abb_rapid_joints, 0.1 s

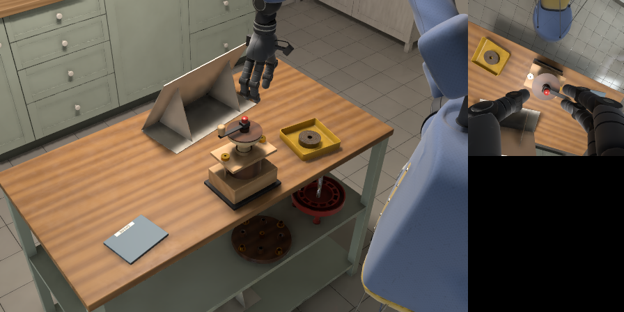R joints 141 35 -115 120 -71 38 85, 608 -131 1230, 1 6 -100, 3 100 6, 59, tips 0 -42 176, 15 40 178, -15 40 178. Torso joints 662. Camera 24 1093 2122, 36 -67 -64, -87 -49 1
MoveAbsJ [141.1,35.1,-114.8,120.3,-71.4,38.0,84.9], vmax, fine, tool0;
g_MoveTo 59.5;
Set_thumb [0.0,-42.0,176.4];
Set_index [15.2,40.2,178.0];
Set_middle [-15.2,39.8,178.0];
Set_torso [661.6];

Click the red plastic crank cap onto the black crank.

MoveAbsJ [143.1,34.6,-116.3,120.0,-70.6,39.8,84.6], vmax, fine, tool0;
g_MoveTo 60.2;
Set_thumb [0.0,-42.2,176.3];
Set_index [15.2,40.4,178.0];
Set_middle [-15.2,40.8,178.0];
Set_torso [660.5];
